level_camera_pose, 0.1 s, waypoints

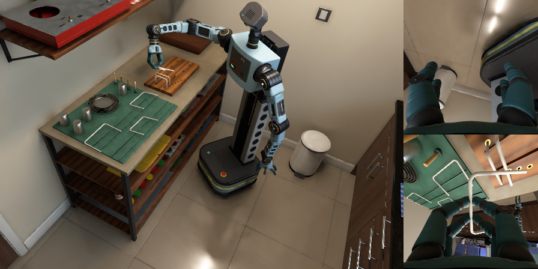R -188 1094 1626, 10 86 -50, 88 17 45, 0, tips 19 -7 130, 19 9 130, -19 10 130, -19 -7 131. L 625 1681 1317, 25 95 19, -94 19 27, 112, tips 19 66 131, 19 -66 131, -19 -66 131, -19 66 131. Base. Camera 2128, 7 72 69, 100 -10 0
R453773656510586450588517545000t500500500i500500500m500500500r500500500 L656920579525595519406519527112t500500500i500500500m500500500r500500500 B500500500

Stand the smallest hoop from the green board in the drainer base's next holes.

R456772665506577436577537552000t500510495i500484492m500484492r500517491 L656920579524595520406518528112
